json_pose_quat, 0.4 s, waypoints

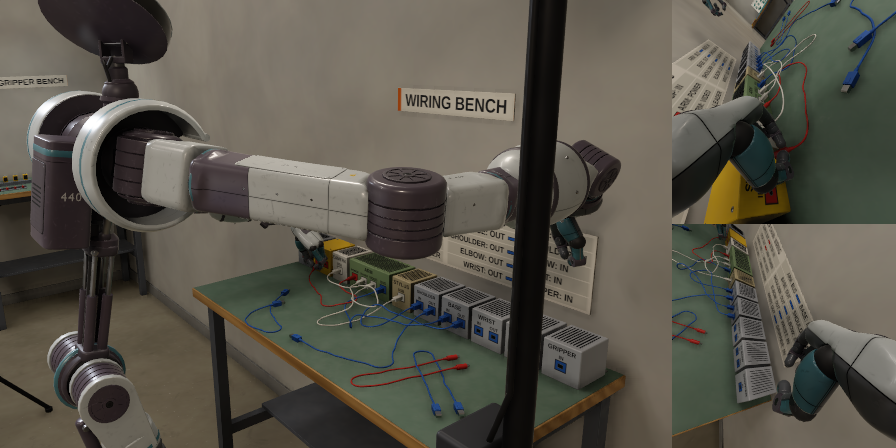R 763 -584 304, 15 -13 -98, 63 77 0, 14, tips 24 34 133, 26 83 136, 9 55 93. L 754 347 38, 28 0 -96, -6 100 -2, 0, tips 25 -44 134, 27 -70 135, 9 -56 79. Base. Camera -370 -1276 739, 58 77 -27, 80 -60 -2
{"right": {"position": [0.763, -0.584, 0.304], "rotation": [0.093, 0.334, 0.937, -0.034], "gripper": 0.014, "thumb": [0.024, 0.034, 0.133], "index": [0.026, 0.083, 0.136], "middle": [0.009, 0.055, 0.093]}, "left": {"position": [0.754, 0.347, 0.038], "rotation": [0.142, -0.033, 0.989, -0.004], "gripper": 0.000, "thumb": [0.025, -0.044, 0.134], "index": [0.027, -0.070, 0.135], "middle": [0.009, -0.056, 0.079]}, "base": [0.000, 0.000, 0.000]}

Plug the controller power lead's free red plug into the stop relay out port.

{"right": {"position": [0.762, -0.584, 0.305], "rotation": [0.094, 0.330, 0.939, -0.035], "thumb": [0.024, 0.033, 0.133], "index": [0.025, 0.082, 0.135]}, "left": {"position": [0.730, 0.348, 0.036], "rotation": [0.147, -0.033, 0.989, -0.004], "thumb": [0.024, -0.049, 0.131], "index": [0.028, -0.064, 0.132], "middle": [0.009, -0.056, 0.078]}, "base": [0.000, 0.000, 0.001]}
